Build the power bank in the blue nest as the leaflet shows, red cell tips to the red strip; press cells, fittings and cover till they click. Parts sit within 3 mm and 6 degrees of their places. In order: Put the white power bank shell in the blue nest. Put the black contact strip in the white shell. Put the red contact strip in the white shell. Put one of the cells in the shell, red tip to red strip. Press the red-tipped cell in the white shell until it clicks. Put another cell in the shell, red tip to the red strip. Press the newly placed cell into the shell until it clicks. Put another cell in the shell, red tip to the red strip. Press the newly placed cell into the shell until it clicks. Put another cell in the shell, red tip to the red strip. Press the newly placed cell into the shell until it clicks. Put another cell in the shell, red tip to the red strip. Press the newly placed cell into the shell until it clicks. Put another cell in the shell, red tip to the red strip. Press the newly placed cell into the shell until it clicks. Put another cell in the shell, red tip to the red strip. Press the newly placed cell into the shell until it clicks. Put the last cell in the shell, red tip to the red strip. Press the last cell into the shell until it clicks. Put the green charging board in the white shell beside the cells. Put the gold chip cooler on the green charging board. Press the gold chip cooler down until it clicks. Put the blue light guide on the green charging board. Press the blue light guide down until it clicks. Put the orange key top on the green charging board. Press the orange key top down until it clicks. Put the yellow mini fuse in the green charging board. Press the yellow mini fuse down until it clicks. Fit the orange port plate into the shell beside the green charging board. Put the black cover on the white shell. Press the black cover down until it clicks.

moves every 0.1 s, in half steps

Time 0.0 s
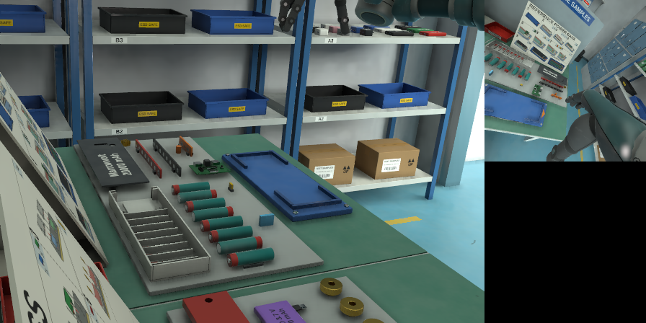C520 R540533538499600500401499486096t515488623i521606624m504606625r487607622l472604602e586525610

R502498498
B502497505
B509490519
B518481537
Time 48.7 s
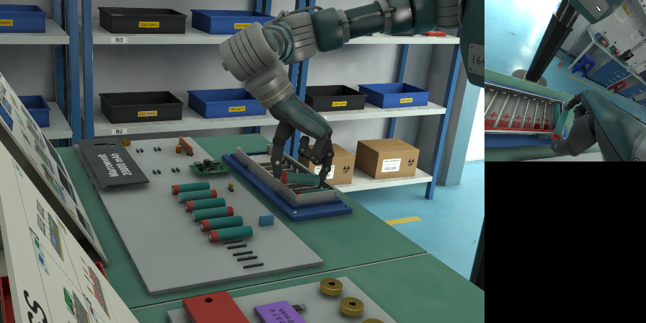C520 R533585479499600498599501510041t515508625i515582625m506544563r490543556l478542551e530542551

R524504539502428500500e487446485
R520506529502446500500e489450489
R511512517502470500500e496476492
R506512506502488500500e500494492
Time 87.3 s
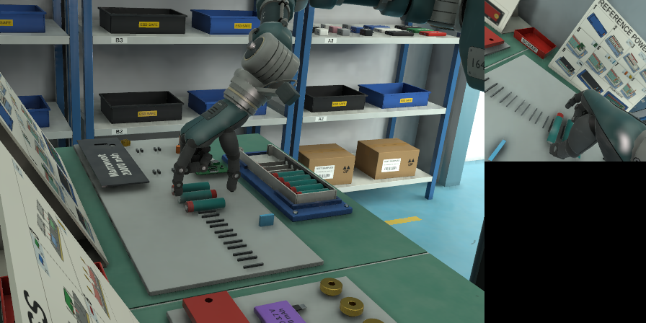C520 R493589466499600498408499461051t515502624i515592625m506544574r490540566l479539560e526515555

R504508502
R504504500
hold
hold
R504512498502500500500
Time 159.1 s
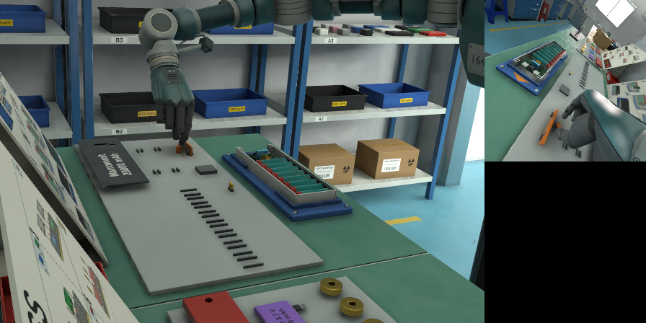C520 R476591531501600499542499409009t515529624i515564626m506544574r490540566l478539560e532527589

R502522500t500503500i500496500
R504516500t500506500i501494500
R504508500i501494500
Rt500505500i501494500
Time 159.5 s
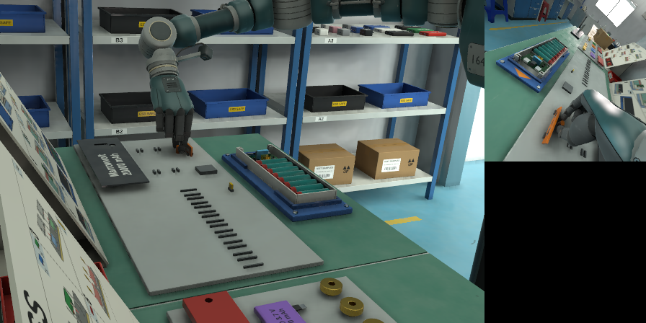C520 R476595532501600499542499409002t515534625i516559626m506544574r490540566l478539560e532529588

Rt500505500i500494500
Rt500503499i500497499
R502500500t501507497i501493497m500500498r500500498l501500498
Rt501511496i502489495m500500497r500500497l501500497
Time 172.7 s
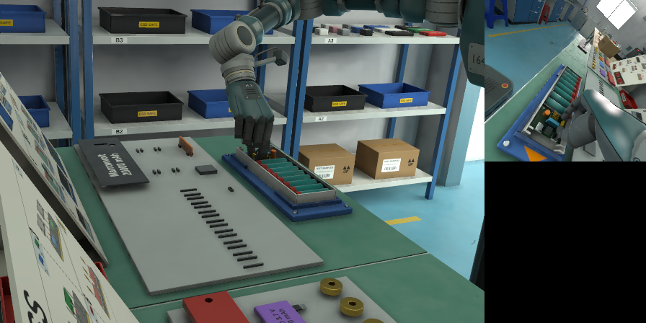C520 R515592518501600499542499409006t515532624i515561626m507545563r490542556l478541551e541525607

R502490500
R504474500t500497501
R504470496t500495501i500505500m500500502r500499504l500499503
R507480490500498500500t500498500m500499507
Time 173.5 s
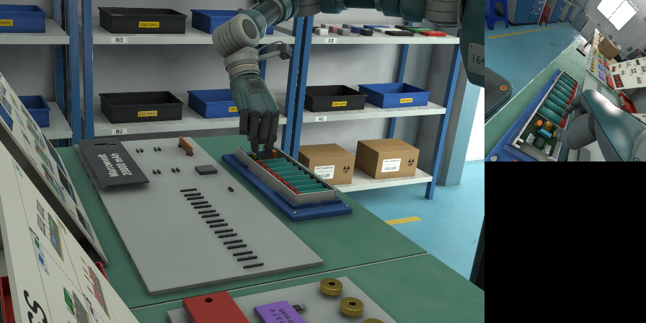C520 R517588514501600499543499410013t515528624i516566626m507544570r490540564l479539558e539523604

R504512496500500500500m500500502r500500502l500500502
R502524500m500500502r500500502
R502524498m500500502
R502524500m499500502
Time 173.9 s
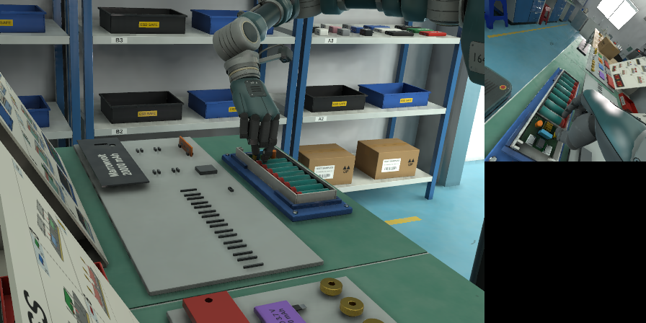C520 R517590513500600499542499409012t516528624i516566626m507544572r490540566l479539560e539524604

R502522500m499500502
Rm500500502
R504514500t498499501
R504502502
R504488502t497498501
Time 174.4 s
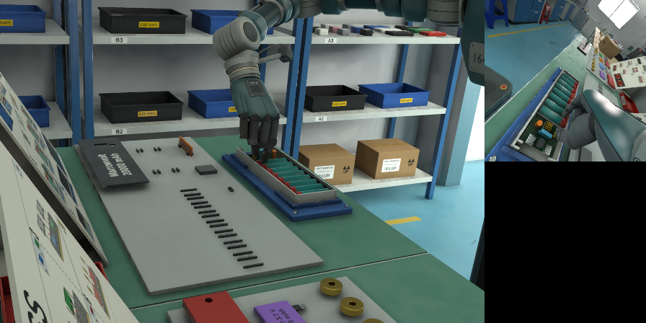C520 R517590514500600500543500409012t516529624i516566626m506544574r490540566l479539560e539524604

R504472502
R506468500t499499500
Rt501500500
hold
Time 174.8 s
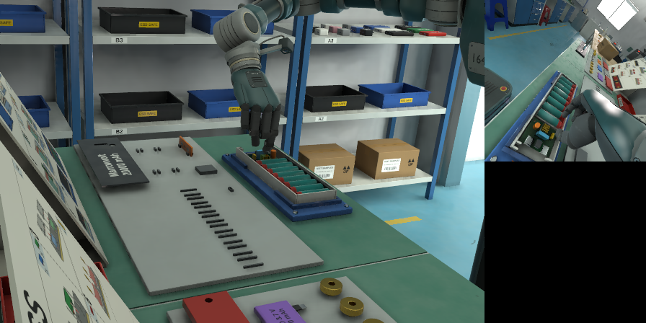C520 R517585514501600499543499410013t514527625i516566626m507544574r490540566l479539560e540522605

hold
hold
R502498500t500497500i500505501m499500504
Rt500485502i501516502m499504521
Rt500471500i505530500m498525542
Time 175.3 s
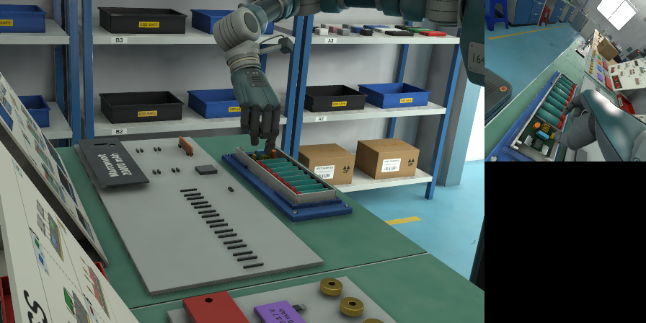C520 R517585514501600499543499410028t515518626i516578627m506545589r490540566l479539560e540522605

Rt500467498i507531498m499548543
Rt501475497i506519498m500557527
Ri504510498m502535508
Rt500496499m502518500
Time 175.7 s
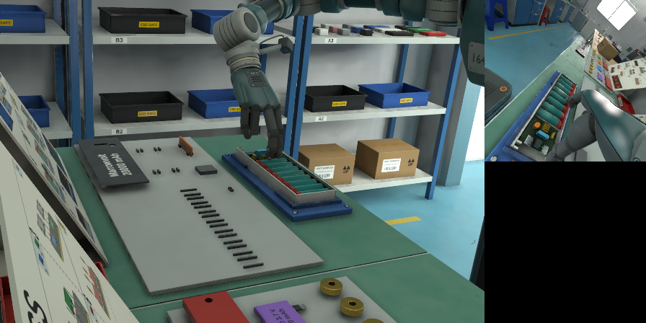C520 R517585514501600499543499410096t516488623i523604625m506601626r490540566l479539560e540522605

hold
hold
R488498507500518500500t500505501i500497500m500496500
R471498516500538500500t500510501i500492500m500490500
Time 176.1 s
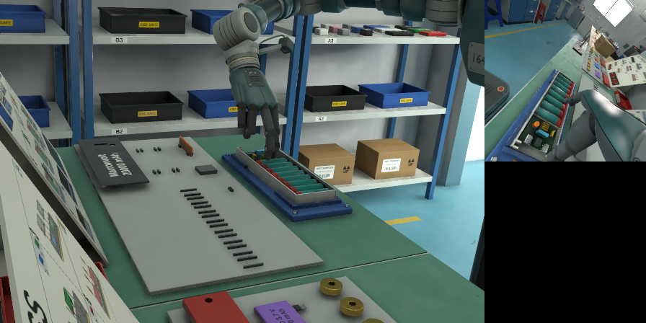C520 R515585515501600499535499406096t515491624i524601626m506603625r490540566l479539560e540522606

R452498531500560500500t500513501i500490500m500487500e524484537
R438500540500578502500t500513500i500492499m500488500
R430498542500588502500t500512500i500491499m500488500
R430498542500590502500t500512500i500488500m500488500
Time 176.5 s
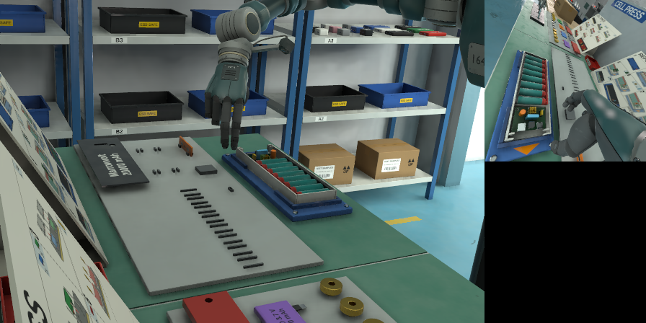C520 R503585522501600499488499401069t515506624i524590625m506589625r490540566l479539560e546519613

R430496540500590500500t500513500i500488500m500488500
R430496540500590500500t500511500i500488500m500488500
R428498540500588502500t500510500i500488500m500488500
R432500540500584502500t500509500i500488500m500488500
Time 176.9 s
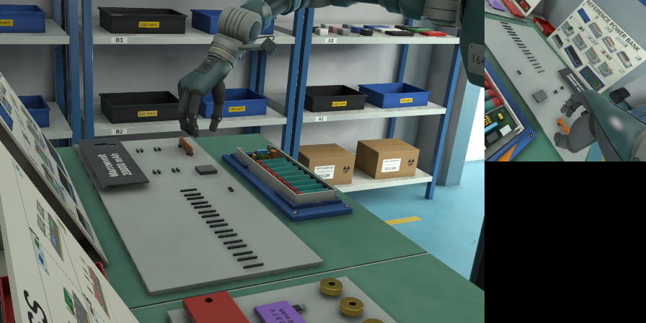C520 R486585531500600498426499433036t515521625i524572625m506571625r490540566l479539560e548518616

R446510531500568502500t500509500i500488500m500489500e489500489
R463518520502548502500t500509500i500495500m500495500e487502485
R483520509502526502500t500504500i500495500m500496500e489506487
R496516504i500499500m500499500e496508494
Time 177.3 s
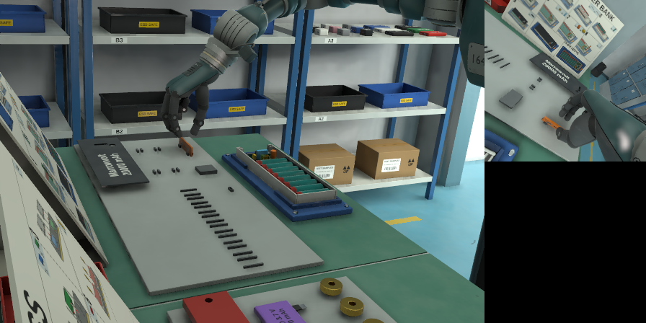C520 R479589535500600498409499458018t515530625i524563626m506563625r490540566l479539560e546519614

R502508500t501505498i500496499m500496499r500500499l500500499e498500498
R504502500500500500500t500502500i500499500m500499500r499500500l500501500e500500500
Rt500505499i500498499m500498499l500500499
Rt500509498i499496499m500496499r500501498l501501498
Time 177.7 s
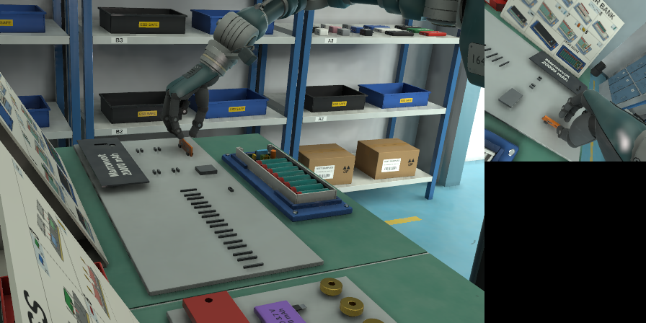C520 R479589536500600498409499458012t515534624i524561625m506560625r490540566l478539559e546519614

R502500498t500499500i500501500m500501500r501500500l501500500
R502512498m500502501
R504522498t500497502i501500501m500499501
R504524500t500502501i500497501m500496501
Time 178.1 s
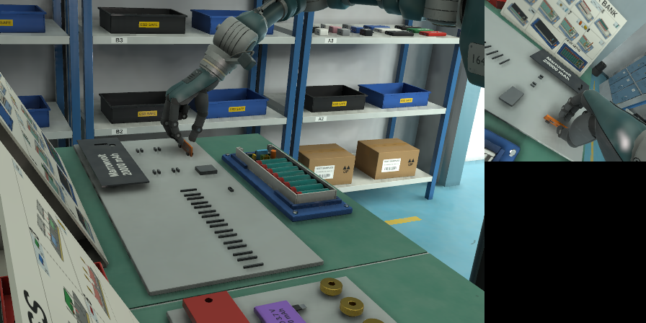C520 R479592535500600498409499458013t515533624i524561625m506561625r491540566l479539559e545520613

R504516500t500504500i500496500m500495500
Rt500506500i500494500m500495500
Ri500494500m500494500
Rt500504500i500494500m500495500
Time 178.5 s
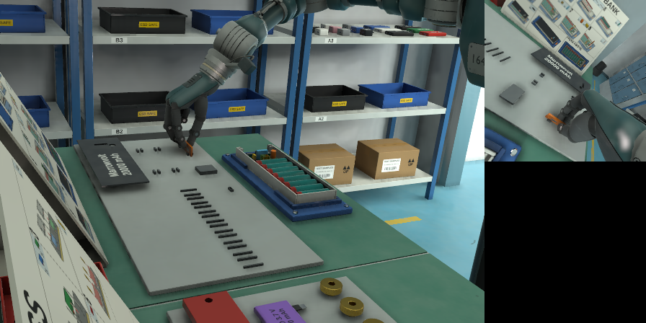C520 R479594535500600498409499458002t515538625i524555626m507554626r491540566l479539559e545521613

R502500498502500500500t500502499i500499499m500499499
Rt501508497i499498498m499498497r499500499l500500499
R504500500t501512496i499497498m499496497r500500497l500500497
R504496500t501512496i499495498m499495497r500500497
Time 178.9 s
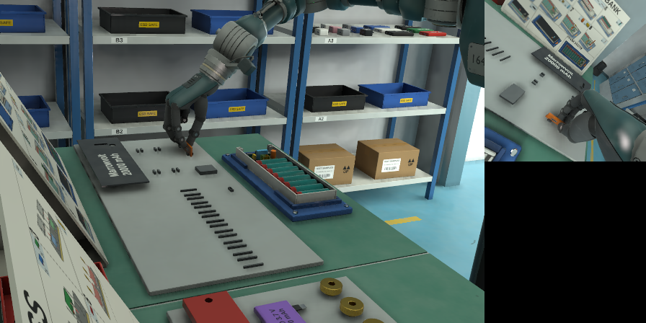C520 R479594536500600499409499458000t515540624i524555625m506554625r490540564l479539557e545521612

R504488500r500500497l501500497
R502478498t501510496m500494497r500500497
R504466498500498500500r500500497l500501498
R508456498498492500500r500500497l500500498
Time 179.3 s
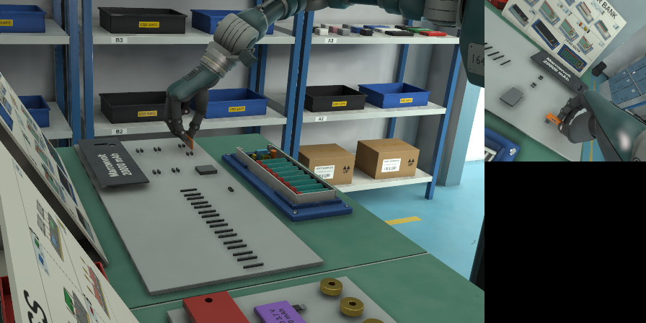C520 R480590535500600498409499458000t515540624i524554625m506554625r490540561l479540555e546520613

R526460498492468498500
R546470497488444499500r500501497l500501498
R554484497486434499500
R554492495484434501500
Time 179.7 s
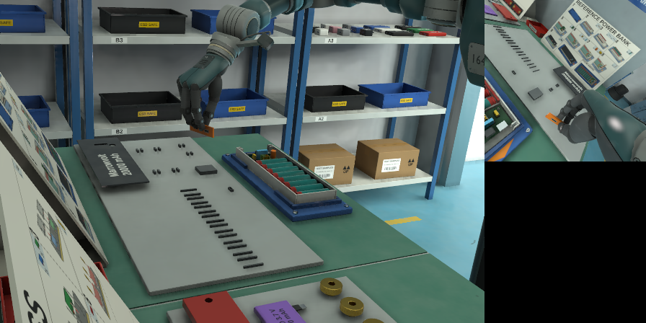C520 R488584535503600491432495427000t515540624i524554625m506554625r491541557l479541552e551518620

R552500493484434501500r499501499l500501499
R552500493482434503500
R554500493480432505500e512528507
R560500494478428507500r500502499
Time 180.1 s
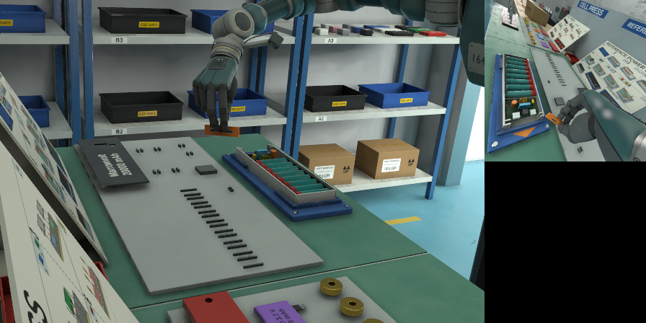C520 R499584533506598481474483405000t515540624i524554625m506554625r490541557l478542552e555522623

R564502494479424509500
R564500492477422513500
R560502492477426513500
R550502493481442511500
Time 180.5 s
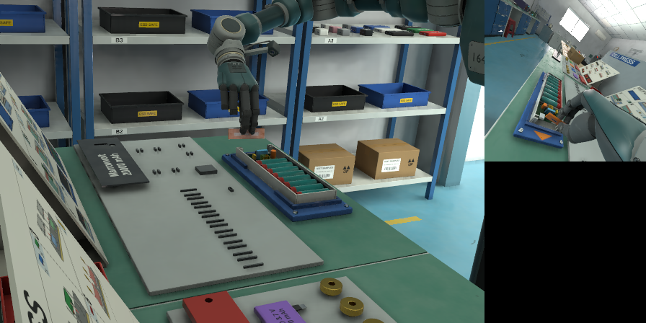C520 R510584532509595471521470407000t515540624i524554625m506554625r490543556l478542551e554526621

R538504494485458509500
R522506497492476504500
R512508499498488502500
R506506500500496500500
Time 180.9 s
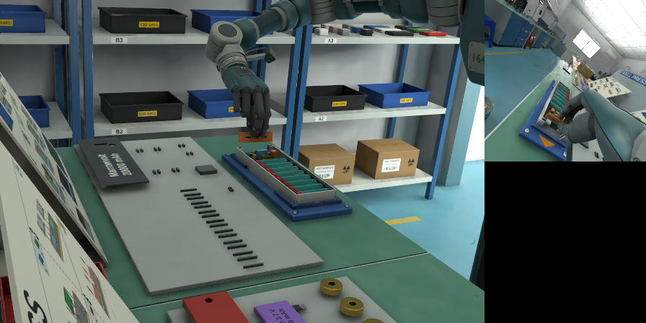C520 R515585531511594466541465416000t515540624i524554625m506554625r490543556l478542551e553528620

hold
hold
hold
R500504498500496496500
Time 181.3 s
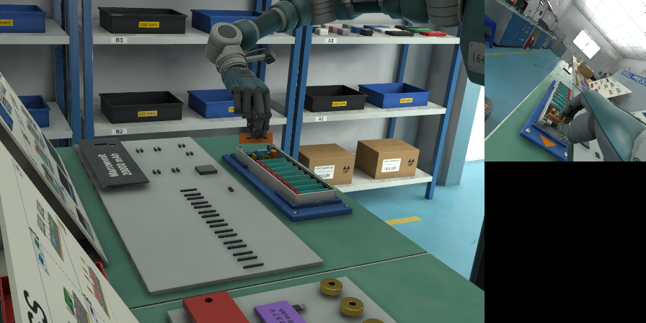C520 R515585531512593466541465416000t515540624i524554625m506554625r490543556l478542551e553529620

R498508498498492492500
R498510498498492494500
R502508500e492500492
R506502500500500500500
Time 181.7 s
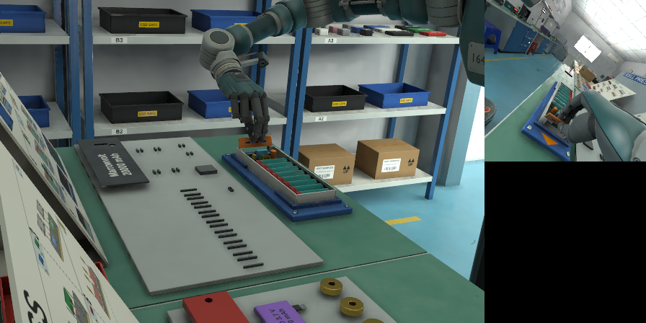C520 R515588531517592466544462419000t515540624i524554625m506554625r490543556l478542551e550530617

R506498502
R504502502504500496500
R502504500504500492500
R500504498504500494500
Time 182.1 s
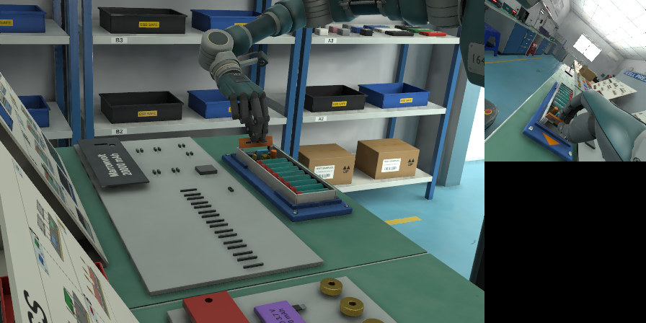C520 R515588532520592467542462418000t515540624i524554625m506554625r490543556l478542551e550530617

R500502500
R500504502
R500504502502500500500
R502504496514500505500
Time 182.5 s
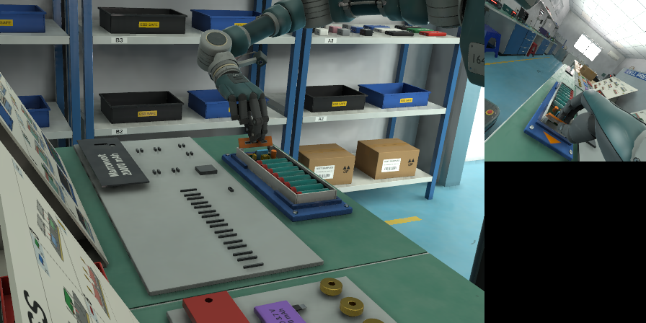C520 R514588532520593469542463417000t515540624i524554625m506554625r490543556l478542551e549530616

R505502490527500512500i498494498m500496499
R507502486535500518500
R507504486533500518500
R506502492523500511500
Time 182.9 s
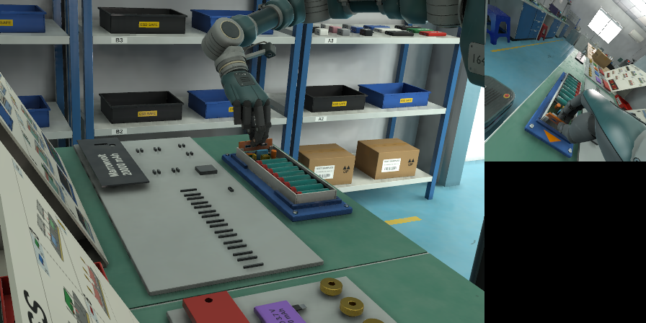C520 R515589530511599488545485412000t515540624i524555625m507554625r490543556l478542551e547527615

hold
hold
hold
R504502496506500504500
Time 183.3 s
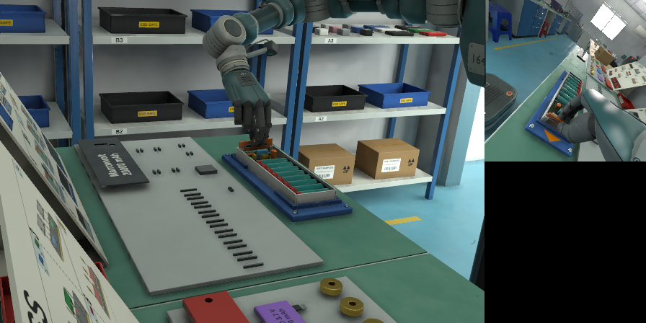C520 R515589530509599492545489411000t515540624i524555625m507554625r490543556l478542551e547527614

R506506494512500507500
R506508494510500505500m499495497
R504508498
R502508500
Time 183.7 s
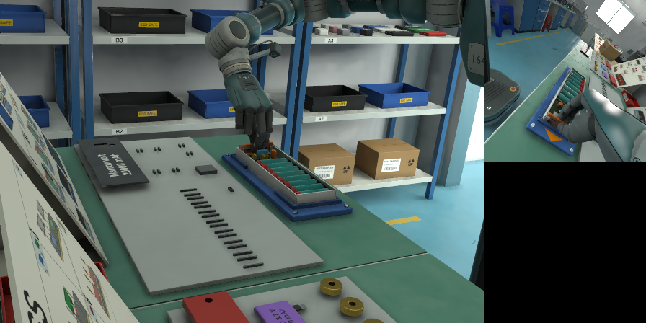C520 R515591530506600498545496411000t515540624i523554625m506554625r490543556l478542551e546527613

R502506500t501507498i499496499m500496499
Rt500503500i500499500m500499500
Rt500499500i500501500m500501500
Rm500502500
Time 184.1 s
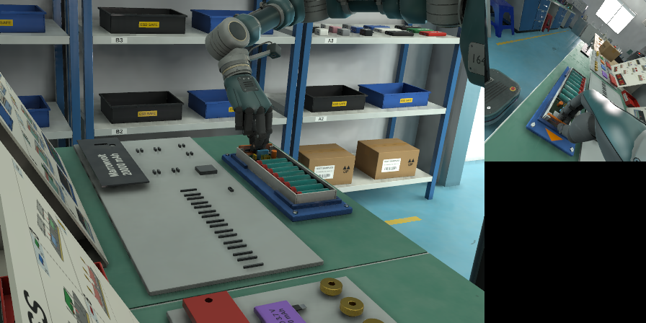C520 R515591530506600498545495411002t515538624i524555626m506554624r490543556l478542551e546527613

Rt500499499i500502499m500503500
Rt500498500i500503500m500504501
Rt500498500i500503500
Rt500499500i500503501m500504502
R502498498i500503501m500505502
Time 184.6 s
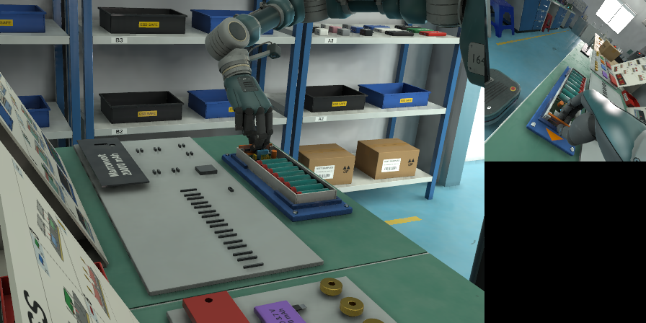C520 R515591530506600498545495411005t515536624i523557625m506555624r490543556l478542551e546527613

R502490498t500501500i500503501
R504478498m501505502
R504470498
R502472500t500499500m500500499r500499504l500499502e500488502
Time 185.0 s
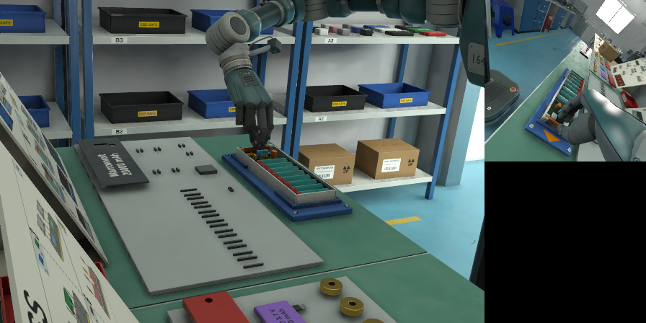C520 R515588530506600498545496411008t515536624i523559626m507560626r490543556l478542551e546526614

R502480500m500499499l501497503e500488502
R502488498t500498500r500497504l500498505
R504494498r500499505l500499503
Rr500499505l500500502
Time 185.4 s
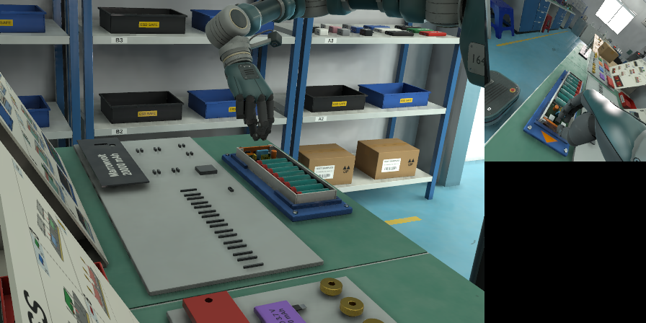C520 R515585530506600498545495411010t515535624i523559626m507559625r490540561l478539556e546524614

Rr500500504l501500502
hold
Rr500500501
Rt500495501i500507501m499497498r500500501
Rt500481503i499522503m498487485
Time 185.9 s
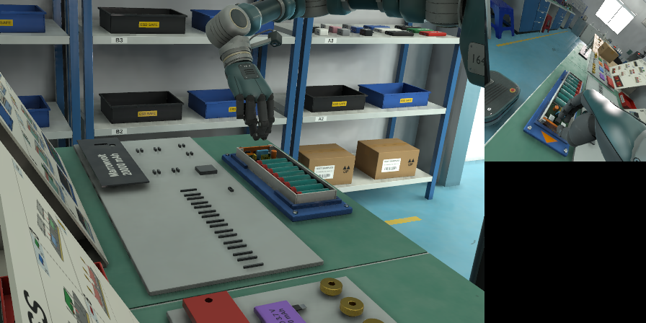C520 R515585530506600498545495411011t515534624i523561626m506558625r490540566l479539558e546524614

Rt500466502i496535501m499483467l500500501
Rt500461498i496536497m501489458
Rt500472496i494524495m501498467l500500501
Ri495511496
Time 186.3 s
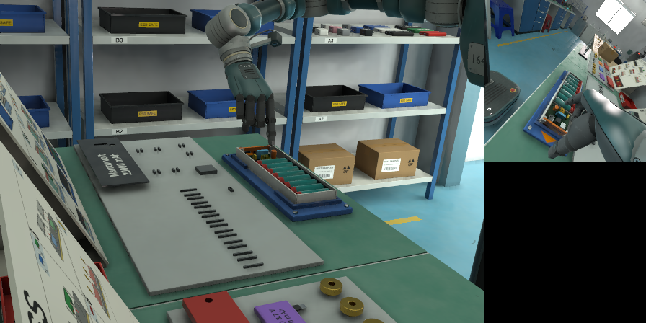C520 R515585530506600498545495411064t515493625i519602625m506542580r490540566l479539559e546524614

hold
hold
R484498493500512502500t500502501i499499500
R463498486502526502500i500497501m500500499
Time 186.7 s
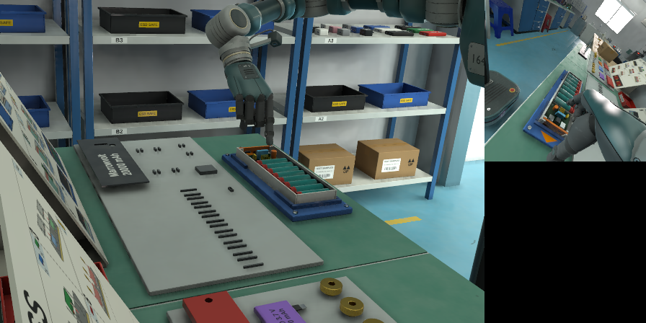C520 R514585529506600498542496409069t515489623i515601625m506543574r490540566l479539559e546524614

R437498478504544502500t501508502i500493502m500500497r500500498l500500499
R416498471504558502500t500502500i500503499m500501500r499500500l500500501
R404498466502566502500t500499500m500500501r500500501
R402498466502568504500r500500501e474492465
